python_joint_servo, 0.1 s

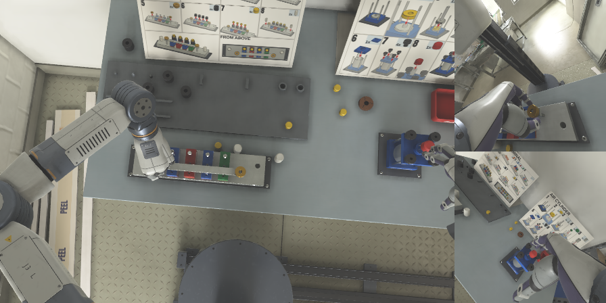R joints 87 95 -89 126 79 -53 17, 439 -373 233, 0 0 -100, 95 30 0, 96, tips 15 -12 123, 21 106 124, 4 106 125, -13 107 122, -28 104 102. L joints 76 51 -93 91 113 -94 -121, 433 264 100, 0 0 -100, 94 35 0, 17, tips 18 -25 124, 15 -69 125, 7 -44 68, -10 -40 59, -22 -41 54. Torso joints 735. Camera 325 86 1078, 16 0 -99, 9 -100 1
right.servo_j([1.520, 1.661, -1.546, 2.199, 1.384, -0.923, 0.291])
right.gripper.move(0.096)
right.move_thumb(0.015, -0.012, 0.123)
right.move_index(0.021, 0.106, 0.124)
right.move_middle(0.004, 0.106, 0.125)
right.move_ring(-0.013, 0.107, 0.122)
right.move_little(-0.028, 0.104, 0.102)
left.servo_j([1.320, 0.894, -1.630, 1.594, 1.966, -1.643, -2.111])
left.gripper.move(0.017)
left.move_thumb(0.018, -0.025, 0.124)
left.move_index(0.015, -0.069, 0.125)
left.move_middle(0.007, -0.044, 0.068)
left.move_ring(-0.010, -0.040, 0.059)
left.move_little(-0.022, -0.041, 0.054)
torso.move(0.735)

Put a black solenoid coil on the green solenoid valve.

left.servo_j([1.333, 0.900, -1.622, 1.605, 1.975, -1.657, -2.100])
left.move_thumb(0.015, -0.024, 0.124)
left.move_middle(0.007, -0.044, 0.070)
left.move_ring(-0.010, -0.040, 0.062)
left.move_little(-0.022, -0.041, 0.056)
